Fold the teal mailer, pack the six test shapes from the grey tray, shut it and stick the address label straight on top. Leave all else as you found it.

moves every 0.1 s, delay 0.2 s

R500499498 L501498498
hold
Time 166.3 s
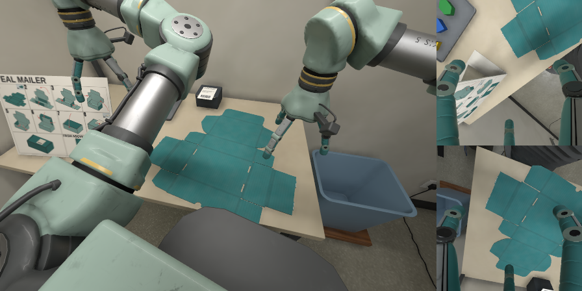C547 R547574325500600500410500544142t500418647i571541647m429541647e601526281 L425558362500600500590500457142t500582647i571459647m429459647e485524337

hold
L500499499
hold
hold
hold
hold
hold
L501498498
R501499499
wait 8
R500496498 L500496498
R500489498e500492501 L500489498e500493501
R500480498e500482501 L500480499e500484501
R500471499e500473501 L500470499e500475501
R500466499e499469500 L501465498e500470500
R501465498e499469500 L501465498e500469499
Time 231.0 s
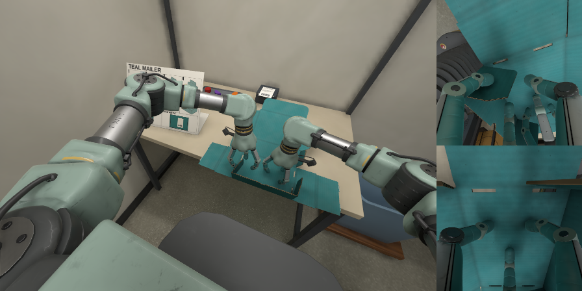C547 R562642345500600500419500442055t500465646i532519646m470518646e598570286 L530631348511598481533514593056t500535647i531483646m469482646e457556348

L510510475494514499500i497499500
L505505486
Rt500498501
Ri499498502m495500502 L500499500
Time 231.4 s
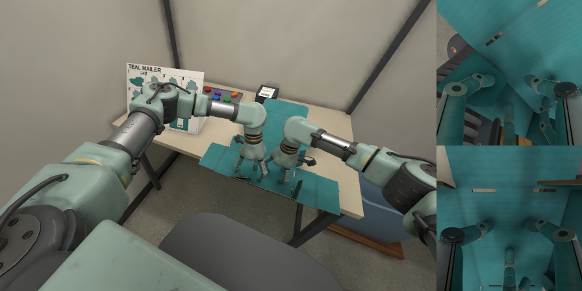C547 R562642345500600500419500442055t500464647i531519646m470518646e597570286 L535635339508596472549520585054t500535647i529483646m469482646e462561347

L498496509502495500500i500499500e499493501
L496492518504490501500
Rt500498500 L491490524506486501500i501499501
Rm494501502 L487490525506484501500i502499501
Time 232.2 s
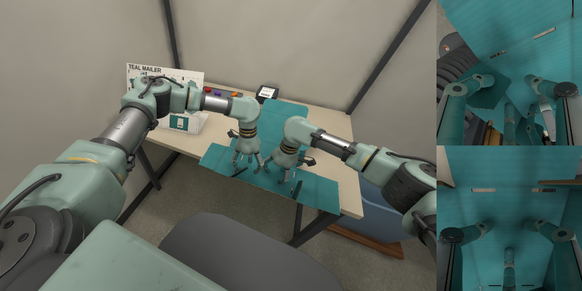C547 R562642345500600499419499442055t500464647i531518647m470517646e597570286 L530631349512598483530513594055t500535647i530482647m469482646e456555348

L488471506
hold
hold
Rm492502502
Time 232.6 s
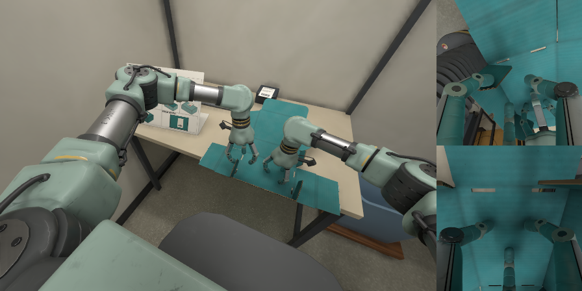C547 R562642345500600499419499442055t500464646i531518647m470517646e598570286 L525622352512598485525511596056t500535647i531482647m469482646e451549348

Rt500499501 L501499500
hold
Rm492503502
hold
Ri499498501m491503502 L502500500
hold
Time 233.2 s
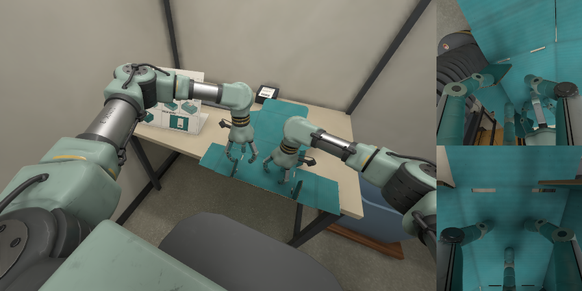C547 R562642345500600500419500442055t500464647i531518647m470518646e597570286 L525622352512598485525512596056t500535647i531482647m469482646e451549348

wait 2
Rm490503502
Rt500498500
hold
L502489503500496499500
L505469509500491496500
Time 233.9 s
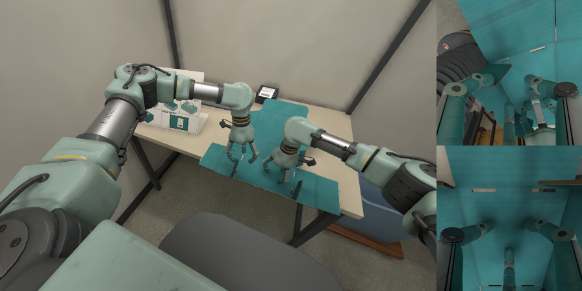C547 R562642345500600500419500442055t500464647i531518646m470517646e598570286 L525622352512598485525512596056t500535647i531482647m469482646e451549348

Rm489504502 L504461523499485493500
L498470541499483491500
L492490556498482490500e485507499
L487504565497482490500e490517500
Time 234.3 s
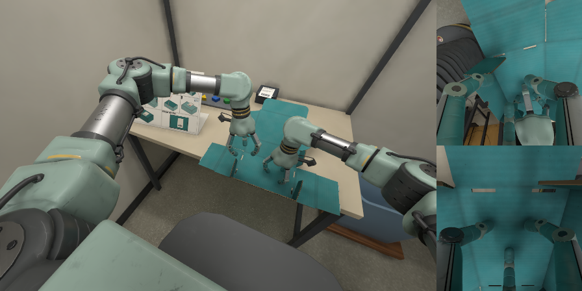C547 R562642345500600500419500442055t500464646i531518646m469518646e597570286 L526613358520597487513511599056t500535647i531482647m469482646e448545348

Rm489504502 L486514566497481490500e496521500
L486520565496481490500
L488530558496482490500
Rt500499501 L492543548496482490500
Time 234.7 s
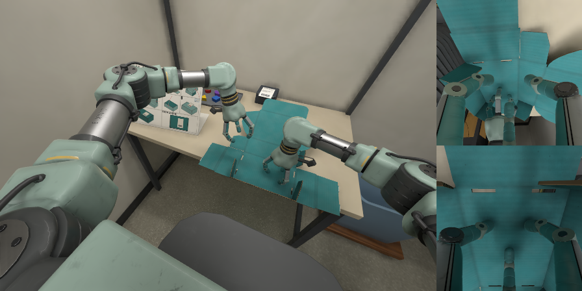C547 R562642345500600500419500442055t500464646i531518646m469518646e598570286 L523616379533594488494515599056t500535647i531482647m469482646e445551348

L497554533495483490500
Ri500497502m488504503 L503559517495483490500
L509550503495485491500
L517533492496488492500e503523497
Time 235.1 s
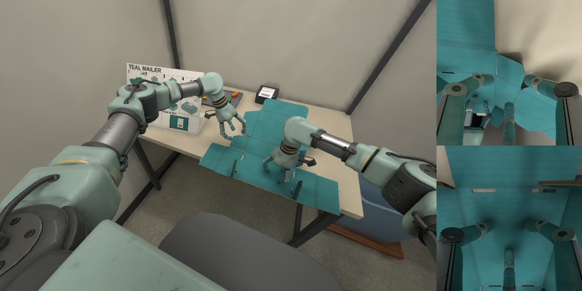C547 R562642345500600500419500442056t500464647i531519646m469518646e598570286 L521631392545588490477523595056t500535647i531482647m469482646e449564347

Ri500497501 L518512487498493499500e505503500
L512495484500498509500
L505484483501502517500
Rt500498500 L502480482502504522500
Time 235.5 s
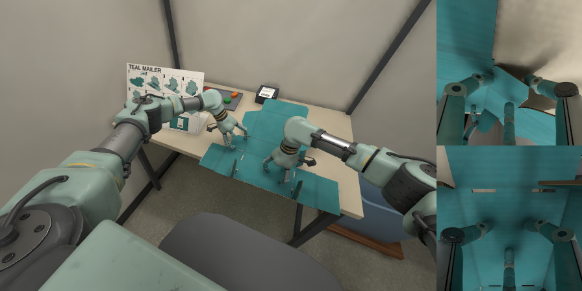C547 R562642345500600500419500442056t500464647i531518647m469518646e598570286 L526638389549587492468527591056t500535647i531482647m469482646e449568346

L504479480503505524500
L509479477504506525500
L517479474504504523500
L528481472503498519500
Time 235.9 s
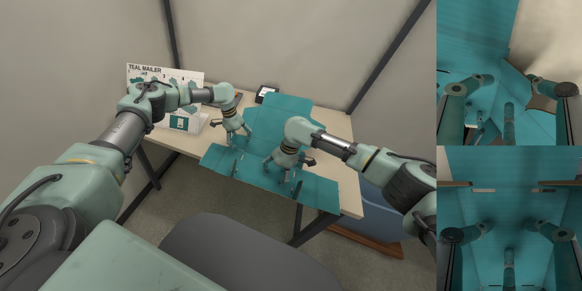C547 R562642345500600500419499442056t500464646i531518646m469518646e598570286 L526632383526596493468516593056t500536647i531482647m469482646e456557348

Rm488505502 L538489472502491513500e550480494
L546500475501486507500t500498500e551491492
L549514480501485501500
R500513498 L548527486501486496500t500495499
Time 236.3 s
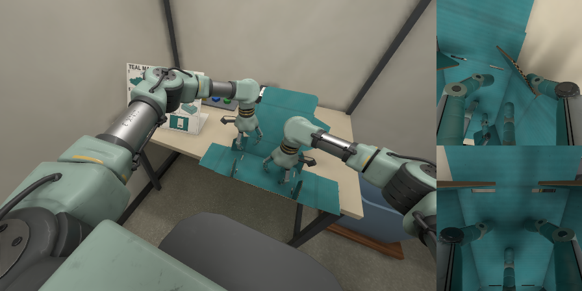C547 R562642345500600500419499442056t500464646i531518646m469518646e598570286 L536628375509600497460506591058t500539647i531482647m469482646e470550346

Rm488505503 L540531489500490494500t500494499i500503500m501501500
Rt500499501i501497502 L529526490t500482497i495508498m509505498
Lt500480495i483512493m519511493
Rm488506503 Lt500498500i503499500m498499500
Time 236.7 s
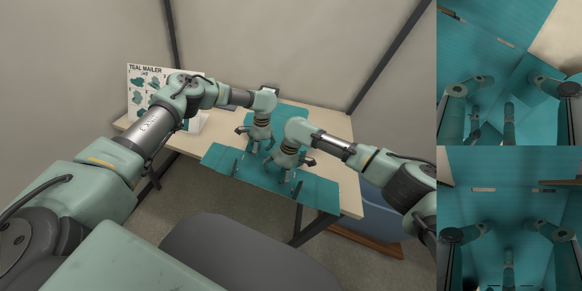C547 R562642345500600500419500442056t500463646i531518646m469517646e597570286 L548636371512599500448507585053t500538647i528484646m471483646e481555344

L490492501500503501500
L475478503499507504500t500509503
Ri501497501 L470471504499509505500
Rm489506502 L477478503t500503501
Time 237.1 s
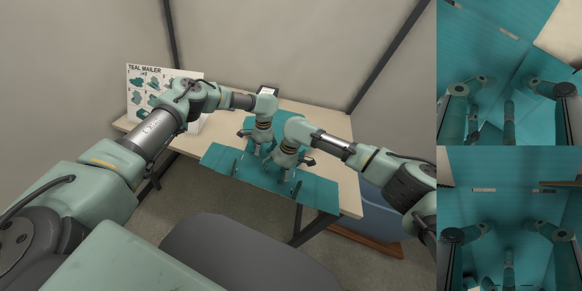C547 R562642345500600500419500442056t500464647i531518647m468517647e597570286 L547635371512599499450506586052t500535646i529484646m471483646e479554344

Lt500501500
Rm489507502 Lt500499499
Ri502497501 L500499499t500498499
hold
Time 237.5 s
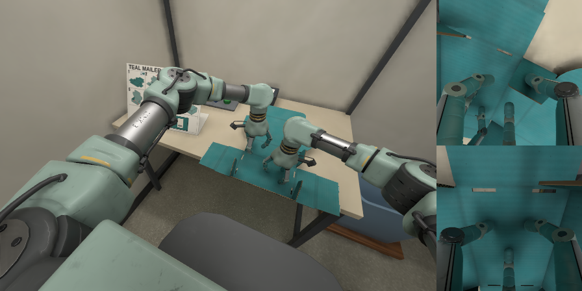C547 R562642345500600500419500442056t500464647i531518646m468517647e598570286 L541629372509600498455506589056t500537647i530483646m469482646e475550345

Rt500499500m490507502
Lt500499500
L500500500499499500500t500496500i497501500m503502500
Ri502496502m490507503 L499500501500493500500t500488500i490505500m510506500
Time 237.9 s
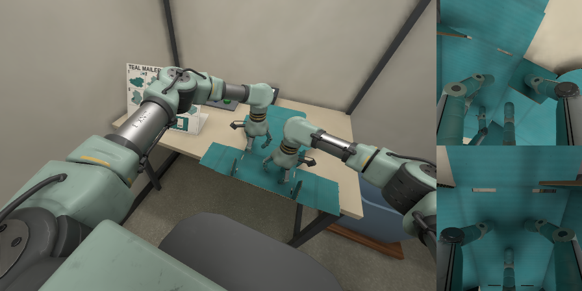C547 R562642345500600500418500442056t500464647i531518646m468518646e597570286 L541629372508600498455506589055t500536646i530483646m469482646e475550345

L498500502501486501500t500488500e503495499
L498500502502480501500t500498500i490506500m510506500
L498501502502478501500t500506500i490506500m510506500
L498501502503477500500i490506500m510506500
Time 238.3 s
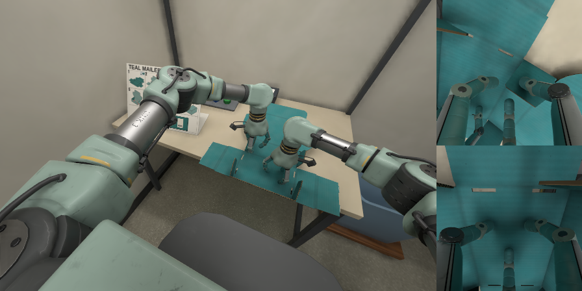C547 R562642345500600500418500442056t500464647i531518646m468518647e597570286 L541629372508600499445505583034t500526647i521488646m479488646e475549345

Rt500500501 L497501502503477500500t500498500i497502500m503502500
L496501502503477499500t500488497i495503496m505503496
L497500502502477499500t500479494i486508490m514508490
L497500502502477499500t500475489i477513483m522513483e503492499
